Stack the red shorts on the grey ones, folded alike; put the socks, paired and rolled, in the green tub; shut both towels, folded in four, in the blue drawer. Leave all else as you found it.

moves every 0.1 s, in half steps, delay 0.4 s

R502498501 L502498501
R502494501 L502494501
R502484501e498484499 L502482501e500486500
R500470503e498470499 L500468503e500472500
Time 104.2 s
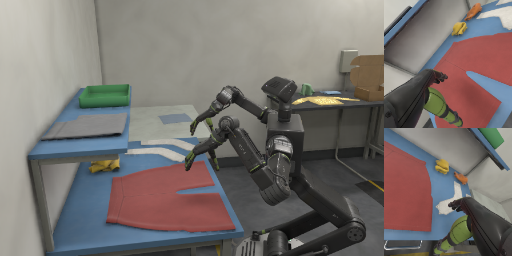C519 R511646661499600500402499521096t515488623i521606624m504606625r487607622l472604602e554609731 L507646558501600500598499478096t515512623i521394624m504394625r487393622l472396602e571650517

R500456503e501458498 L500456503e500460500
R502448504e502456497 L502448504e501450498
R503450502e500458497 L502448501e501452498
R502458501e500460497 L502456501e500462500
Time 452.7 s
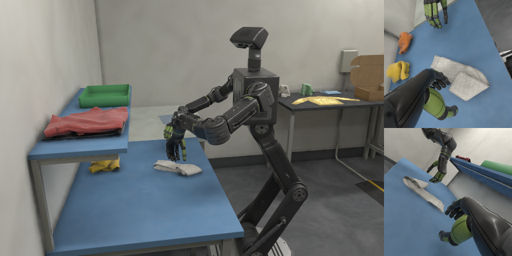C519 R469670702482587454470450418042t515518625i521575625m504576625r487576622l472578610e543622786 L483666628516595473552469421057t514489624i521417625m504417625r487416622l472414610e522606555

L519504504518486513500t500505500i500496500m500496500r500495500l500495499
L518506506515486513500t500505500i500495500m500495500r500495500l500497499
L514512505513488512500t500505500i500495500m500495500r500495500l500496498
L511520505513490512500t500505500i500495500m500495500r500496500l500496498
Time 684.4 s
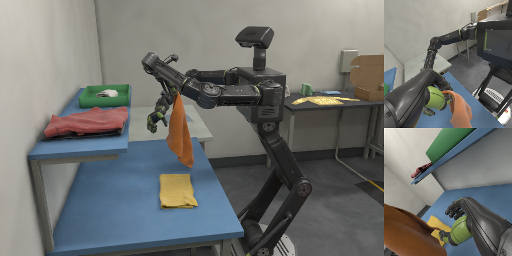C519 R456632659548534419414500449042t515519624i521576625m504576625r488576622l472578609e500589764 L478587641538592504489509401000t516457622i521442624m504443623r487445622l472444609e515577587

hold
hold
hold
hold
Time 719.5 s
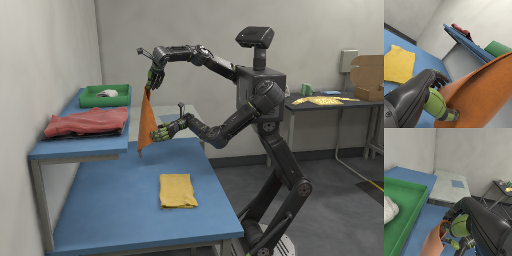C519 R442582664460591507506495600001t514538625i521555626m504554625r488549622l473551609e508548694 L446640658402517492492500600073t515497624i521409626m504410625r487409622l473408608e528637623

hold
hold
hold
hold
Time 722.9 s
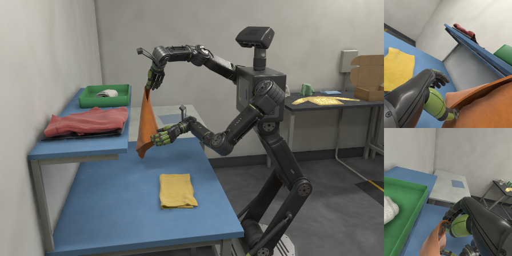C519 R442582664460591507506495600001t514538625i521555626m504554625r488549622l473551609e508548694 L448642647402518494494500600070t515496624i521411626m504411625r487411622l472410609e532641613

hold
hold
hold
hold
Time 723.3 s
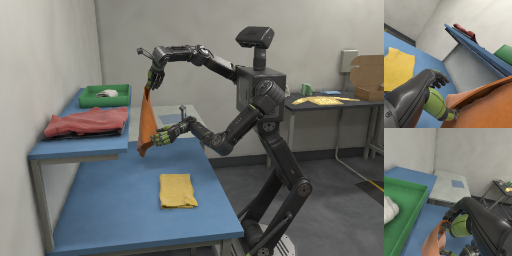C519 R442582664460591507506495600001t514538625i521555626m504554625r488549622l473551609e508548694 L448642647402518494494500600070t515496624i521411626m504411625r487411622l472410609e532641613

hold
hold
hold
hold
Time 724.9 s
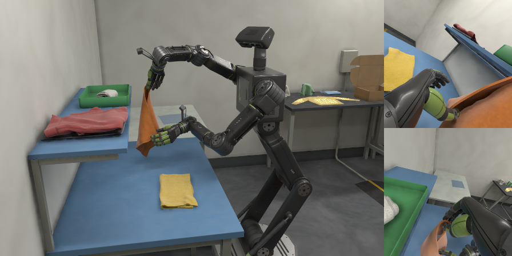C519 R442582664460591507506495600001t514538625i521555626m504554625r488549622l473551609e508548694 L448642647402518494494500600070t515496624i521411626m504411625r487411622l472410609e532641613

hold
hold
hold
hold
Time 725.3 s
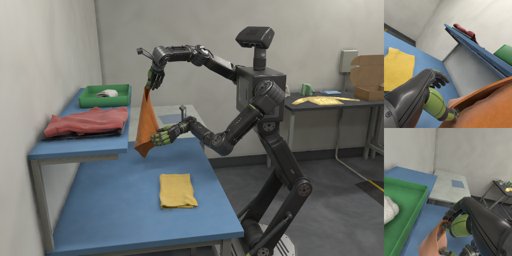C519 R442582664460591507506495600001t514538625i521555626m504554625r488549622l473551609e508548694 L448642647402518494494500600070t515496624i521411626m504411625r487411622l472410609e532641613

hold
hold
hold
hold
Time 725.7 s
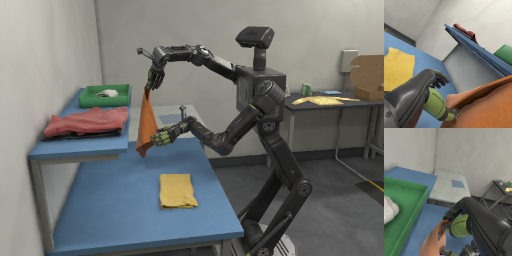C519 R442582664460591507506495600001t514538625i521555626m504554625r488549622l473551609e508548694 L448642647402518494494500600070t515496624i521411626m504411625r487411622l472410609e532641613

hold
hold
hold
hold
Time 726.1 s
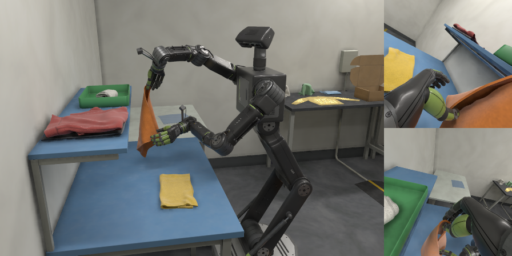C519 R442582664460591507506495600001t514538625i521555626m504554625r488549622l473551609e508548694 L448642647402518494494500600070t515496624i521411626m504411625r487411622l472410609e532641613

hold
hold
hold
hold
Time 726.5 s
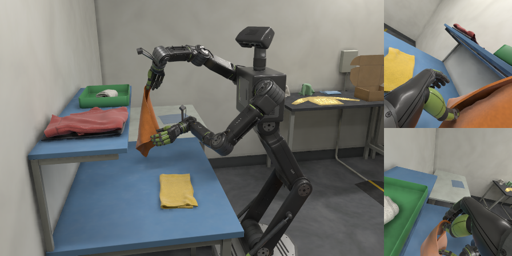C519 R442582664460591507506495600001t514538625i521555626m504554625r488549622l473551609e508548694 L448642647402518494494500600070t515496624i521411626m504411625r487411622l472410609e532641613

hold
hold
L500498503t500497500r500505500l500504500
L499498504t500493500i500502500m500502500l500504500e506506509
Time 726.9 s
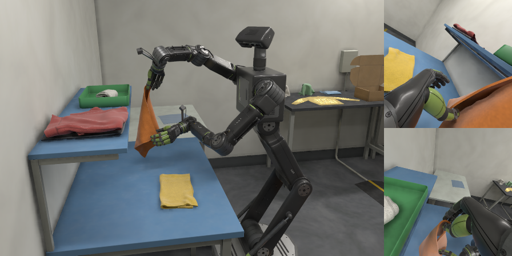C519 R442582664460591507506495600001t514538625i521555626m504554625r488549622l473551609e508548694 L448642647402518494494500600070t515496624i521411626m504411625r487411622l472410609e532641613

L498498506t500494500i500504500m500505500l500503500e508508513
L498500506t500494500i500504500r500505500l499499499e508508513
L500498507i500504500m500505500e508508513
L500498507t499495500i500504500m500505500r500505500l499503498e506506512
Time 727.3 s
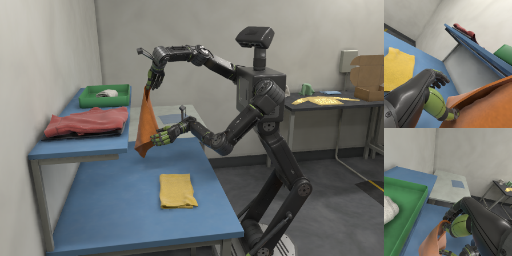C519 R442582664460591507506495600001t514538625i521555626m504554625r488549622l473551609e508548694 L448641647402518494494500600069t515495624i521411626m504411625r487413622l473413610e532641613

L499498504t499496500i500505500m500505500r500504500e503502510
L499500504t500496500i500505500m500505500r500505500l500504498e500498507
L500500507t500496500i500505500m500505500r500505500e495494504
L499498509i500505500m500505500r500505500l500505500e490492500
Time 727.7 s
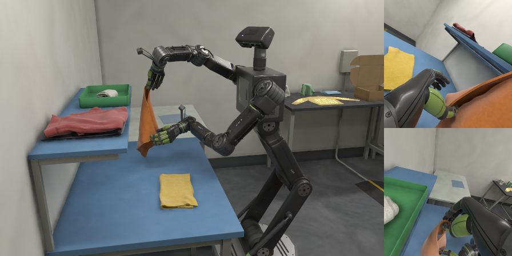C519 R442582664460591507506495600001t514538625i521555626m504554625r488549622l473551609e508548694 L447642648402518494494500600057t516488624i521415626m504416625r487419622l473417611e534643616

L500496507t500496500i500505500m500505500r500504500e488490499
L501496506i500505500m500505500r500505500l500505500e488488499
L501498506t500496500i500506500m500505500r500505500l500504500e490488497
L501500506t500491500i500506500m500505500r500505500l500505500e490490500
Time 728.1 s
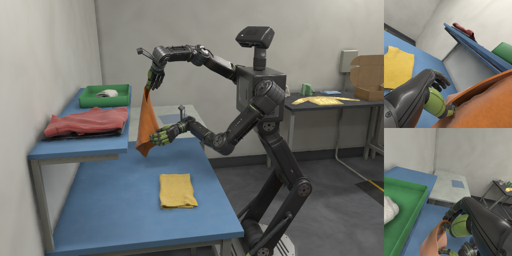C519 R442582664460591507506495600001t514538625i521555626m504554625r488549622l473551609e508548694 L447642649402518494494501600046t515483624i521421626m504423625r487424622l473421609e534643617

L503498507t500496500i500506500m500505500r500504500l500505500e490490500
L501498508t500492500i500506500m500505500r500505500l500505500e490490500
L501498508t500497500i500506500m500505500r500505500l500505500e490490500
L503498507t500497500i500506500m500505500r500505500l500505500e492490501
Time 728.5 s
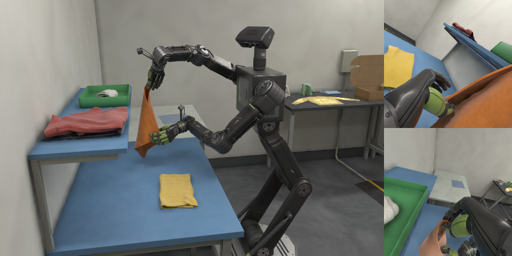C519 R442582664460591507506495600001t514538625i521555626m504554625r488549622l473551609e508548694 L446642651402517494494501600036t515479624i521428626m504429625r487430622l473427609e532641617

L503498507t500496500i500506500m500505500r500505500l500505500e496492502
L501498506i500506500m500505500r500505500l500505500
L501498506t500496500i500505500m500505500r500505500l500505500
L503498507t500496500m500505500
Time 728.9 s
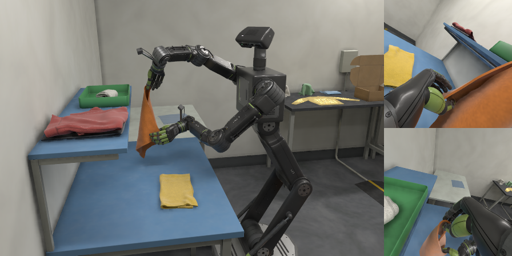C519 R442582664460591507506495600001t514538625i521555626m504554625r488549622l473551609e508548694 L446642652402517494494500600022t515472624i521435626m504435625r487436622l472434609e529639617

Lt500496500
Lt500496500
Lt500496499i500504499m500501499r500507500l500507500
Lt500492497i499508498m500503499
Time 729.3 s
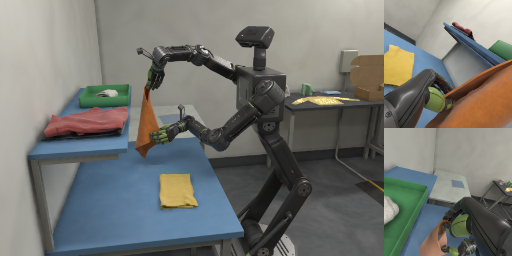C519 R442582664460591507506495600001t514538625i521555626m504554625r488549622l473551609e508548694 L446642653402518494494501600012t515468624i521442626m504441625r487442622l472440609e529638618

Lt501490496i499509497m500504498
Lt501492497m500503499l501503500
Lt501493498i500505498r500501500
hold
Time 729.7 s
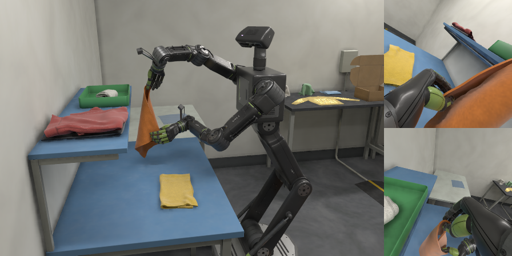C519 R442582664460591507506495600001t514538625i521555626m504554625r488549622l473551609e508548694 L446642654402518494494501600004t515463624i521445625m505444625r487446622l472444609e529638619

Lt501494498
Lt500496499i500504499
Lt500498499r500501500
Lt500499500i500503499m500499501
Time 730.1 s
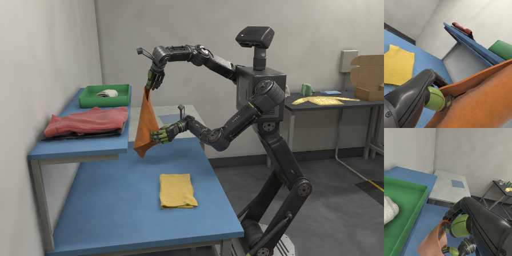C519 R442582664460591507506495600001t514538625i521555626m504554625r488549622l473551609e508548694 L446642654402518494494501600000t515461623i521446625m504447624r487450622l473448609e529638619

Lt500500501
Li500502500
Ll500501500
Lm500501500r500501500
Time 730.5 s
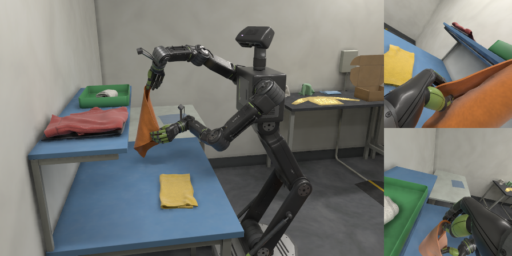C519 R442582664460591507506495600001t514538625i521555626m504554625r488549622l473551609e508548694 L446642654402518494494501600000t515462623i521447625m504447624r487450622l473449609e529638619

Lr500502500l500502500
Li499502499
hold
hold
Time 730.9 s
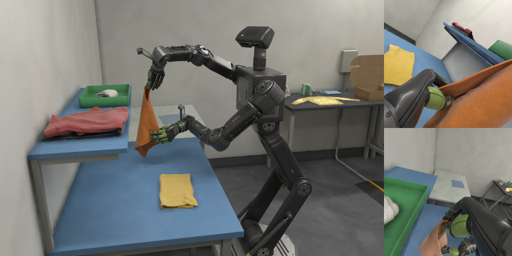C519 R442582664460591507506495600001t514538625i521555626m504554625r488549622l473551609e508548694 L446642654402518494494501600002t515463624i521447626m504446625r487451622l473449609e529638619

Lt500499500i500502500
hold
hold
Li500502499m500501500
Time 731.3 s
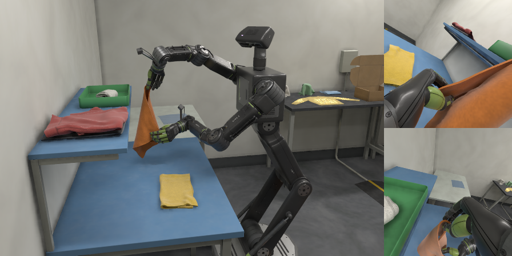C519 R442582664460591507506495600001t514538625i521555626m504554625r488549622l473551609e508548694 L446642654402518494494501600001t515463624i521447625m504446625r487453622l473451609e529638619

hold
hold
hold
hold
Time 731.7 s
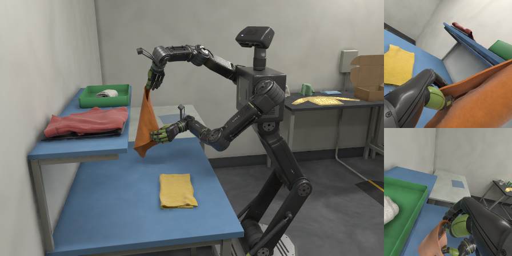C519 R442582664460591507506495600001t514538625i521555626m504554625r488549622l473551609e508548694 L446642654402518494494501600002t515464625i521448626m504447625r487453622l473451609e529638619

hold
hold
hold
hold
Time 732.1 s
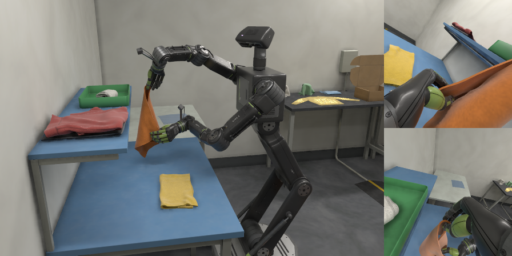C519 R442582664460591507506495600001t514538625i521555626m504554625r488549622l473551609e508548694 L446642654402518494494501600001t515464625i521448626m504447625r487453622l473451609e529638619

hold
hold
hold
hold
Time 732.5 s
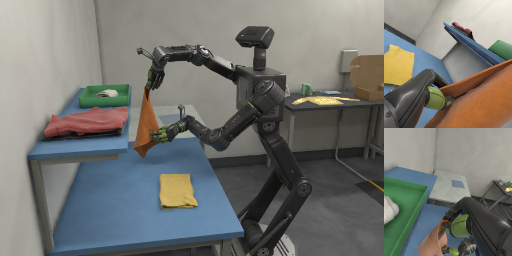C519 R442582664460591507506495600001t514538625i521555626m504554625r488549622l473551609e508548694 L446642654402518494494501600001t515464625i521448626m504447625r487453622l473451609e529638619

hold
hold
hold
hold
hold
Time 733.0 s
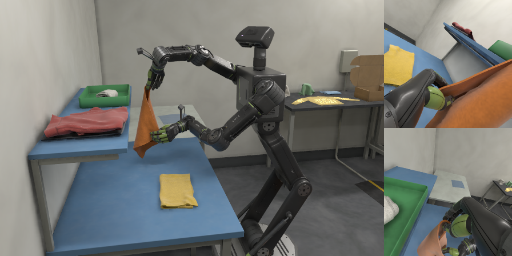C519 R442582664460591507506495600001t514538625i521555626m504554625r488549622l473551609e508548694 L446642654402518494494501600001t515464625i521448626m504447625r487453622l473451609e529638619

hold
hold
hold
hold
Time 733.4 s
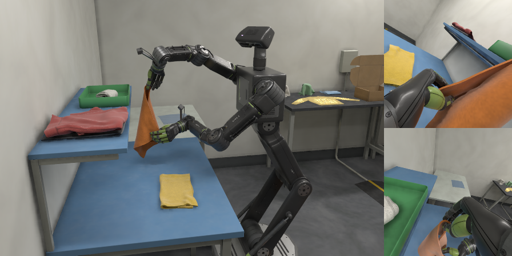C519 R442582664460591507506495600001t514538625i521555626m504554625r488549622l473551609e508548694 L446642654402518494494501600001t515464625i521448626m504447625r487453622l473451609e529638619

hold
hold
R506496512501490498500 L507490497495508494500e506508485
R509492521504480498500e485484551 L510484493489516487500e514514471
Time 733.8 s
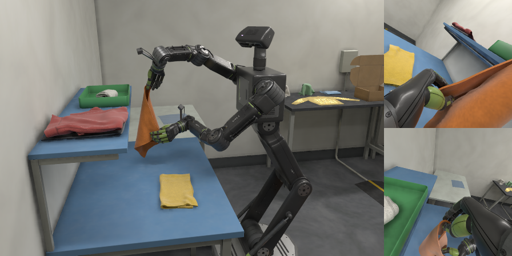C519 R442582664460591507506495600001t514538625i521555626m504554625r488549622l473551609e508548694 L446642654402518494494501600001t515464625i521448626m504447625r487453622l473451609e529638619

R512490524504476498500e484486560 L514480491487518488500e517516466
R512490524504476498500 L514480491487516488500e518512468
R512492524505476496500 L513480492485516487500e509504467
R511494523504474495500e506472546 L513480492485518487500
R511496523504474495500e509472546 L514480491485518487500
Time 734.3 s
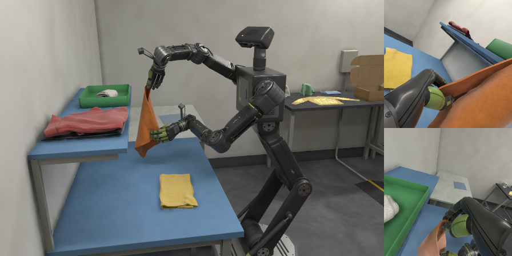C519 R443582666460592505498493600001t514538625i521555626m504554625r488549622l473551609e507546700 L447641653403522499500504600001t515464625i521448626m504447625r487453622l473451609e530640615

R512496524505476496500 L516480492488516486500
R515498523504476498500 L516480492488516486500
R514498525504476498500 L516480492486516485500
R516500526504476495500 L519480491486518485500
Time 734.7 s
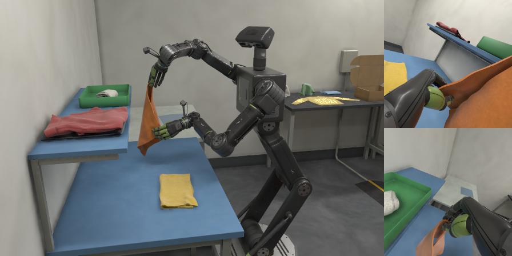C519 R445580671462592501479490597001t515538625i521555626m504554625r488549622l473551609e506540712 L450638652406533508514515598001t515464625i521448625m504447625r487453622l473451609e533641607

R517502524504476495500 L519480491485518487500i500502500
R517502524504476498500 L519478491487516488500
R517504524504476498500 L519478491488516486500
R517504524505476496500 L519480491486516485500t500498499
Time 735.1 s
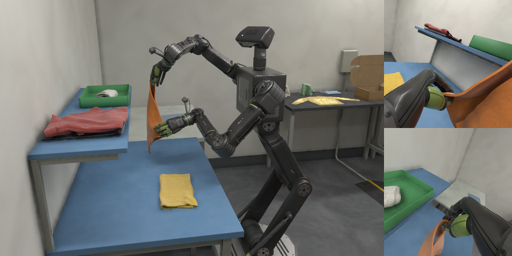C519 R447580675463593498463488592001t515538625i521555626m504554625r488549622l473551609e507536723 L453635650411542515526521594001t515464625i521448625m504447625r487453622l473451609e533639599

R518504523505476496500 L517482493486516485500i500502499
R518506523505476496500e512498545 L519482494486518485500e494476471
R518510523505476496500 L519480494488518486500e494474471
R520512524502476497500 L520480492487516488500
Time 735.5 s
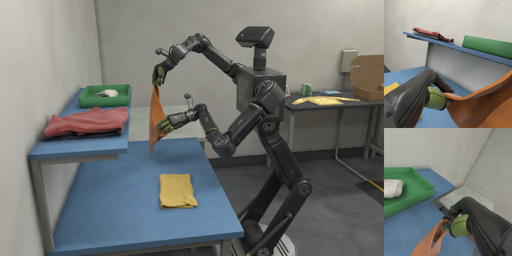C519 R450581681467594494447486583001t515538625i521555626m504554625r488549622l473551609e509535735 L457631648418553521540527587001t515464625i521448626m504447625r487453622l473451609e533635592

R520512524502474497500 L522482494485516487500
R518514523505474496500 L521484495486518485500
R519516521505476496500 L520484497486518485500
R519516521504476498500e504524545 L520484497486516485500
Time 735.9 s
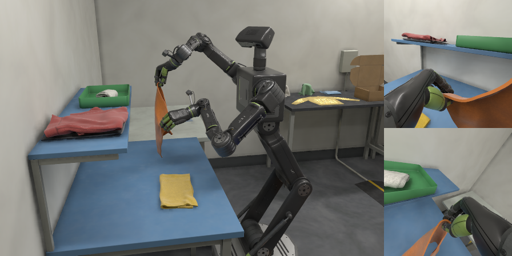C519 R454583686470595492432485572001t515538625i521555626m504554625r488549622l473551609e511535745 L461628647428565525555531578001t515464624i521448626m504447625r487453622l473451609e532631586

R520516520504476498500 L520484497486516485500e489462477
R520518520505476496500 L521484498488518486500e490460476
R520518520505476496500 L521486498488518486500
R523520519504476498500 L522488496486516485500
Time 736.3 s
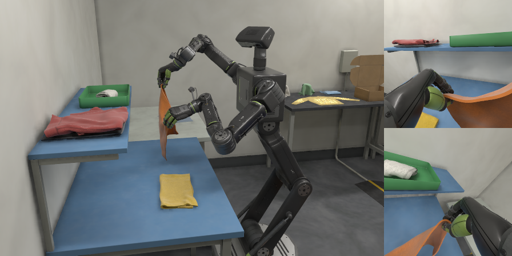C519 R458587691475596490418485555001t515538625i521555626m504554625r488549622l473551609e513538756 L466624646440576526569532565001t515464624i521448626m504447625r487453622l473451609e531626581

R524522518502474497500 L523486499486516485500
R522522518504474495500 L522488501486518485500
R520522517505476496500 L520490502486518485500
R522522514504476498500 L520490502488516486500
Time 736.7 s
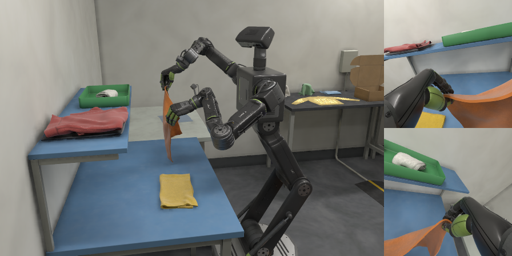C519 R462592696479597489409485538001t515538625i521555626m504554625r488549622l473551609e515543766 L470622645452584525580530552001t515464624i521448626m504447625r487453622l473451609e529619577

R524522515504476498500 L522492504488516486500
R524522515505476496500 L522492504485518487500
R524522515504476495500 L522492504485518487500
R525524513502476497500 L522492504486516485500e489464495
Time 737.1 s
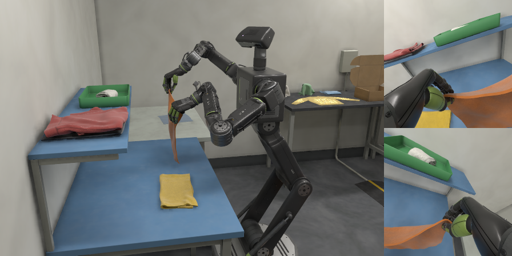C519 R466597700484598489403486520001t515538625i521555626m504554625r488549622l473551609e519548775 L475620645465591521589525538001t515464624i521448626m504447625r487453622l473451609e528614576

R523524512504476498500 L524494505486516485500e489454492
R523524512505474496500 L524496505488516486500e491452491
R522522511505476496500 L522498504488516486500e493454493
R515512506503486500500 L514496501491510491500e496470492
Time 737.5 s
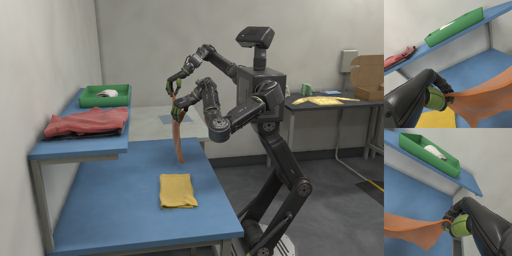C519 R471602703489599489401489501001t515538625i521555626m504554625r488549622l473551609e523554783 L480619646477596515595519524001t515464624i521448626m504447625r487453622l473451609e526610576

R507502500500496500500 L506496499
R504498498
hold
hold
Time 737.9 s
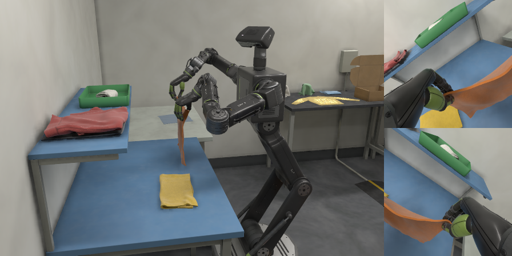C519 R476608706493599491402491482001t515538625i521555626m504554625r488549622l473551609e527560789 L485619647489599507599510511001t515464624i521448626m504447625r487453622l473451609e523600574

hold
R501498498
R501498496
hold
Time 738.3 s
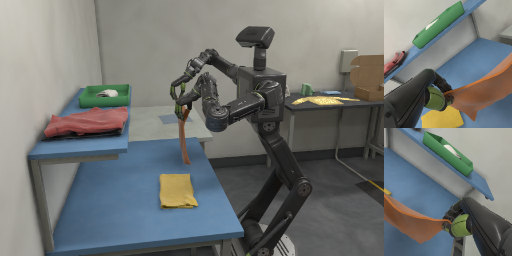C519 R477609706493599491402491480001t515538625i521555626m504554625r488549622l473551609e528561790 L485618647491599505599509509001t515464624i521448626m504447625r487453622l473451609e523599574

hold
hold
hold
hold
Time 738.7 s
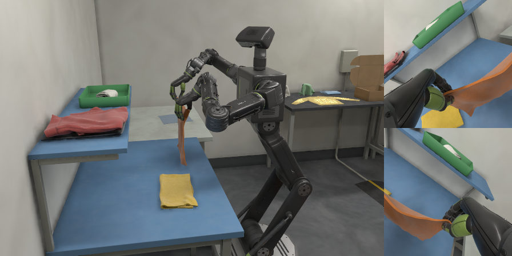C519 R476609706493599491402491480001t515538625i521555626m504554625r488549622l473551609e527561789 L485618647490599505599509509001t515464624i521448626m504447625r487453622l473451609e523599574

hold
hold
hold
hold
